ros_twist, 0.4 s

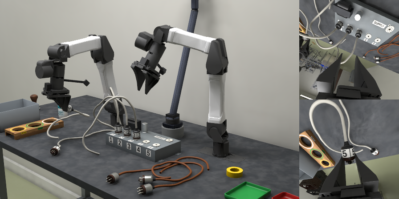R 362 -307 156, 8 -12 -99, 24 97 -10, 31. L 187 -1 248, 51 -19 -84, -1 97 -22, 39. Camera 1539 1266 692, -71 -65 -25, -67 74 -2

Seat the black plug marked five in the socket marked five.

right_twist: {linear: {x: -0.004, y: -0.007, z: 0.086}, angular: {x: 0.10, y: -0.28, z: -0.07}}
right_gripper: {position: 0.021}
left_twist: {linear: {x: 0.000, y: 0.000, z: 0.000}, angular: {x: 0.00, y: 0.00, z: 0.00}}
left_gripper: {position: 0.039}
